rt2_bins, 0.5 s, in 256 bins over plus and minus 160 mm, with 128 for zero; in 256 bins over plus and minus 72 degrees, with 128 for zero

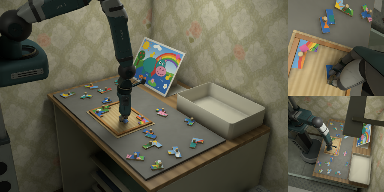R 462 -58 57, 13 58 -81, -38 -72 -58, 4, tips 14 36 125, 21 54 126, 4 55 125. Camera -152 -1271 850, 46 77 -45, 86 -50 2

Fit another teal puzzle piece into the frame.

0 130 139 119 128 128 132 255 128 128 128 128 128 128 128 128 128
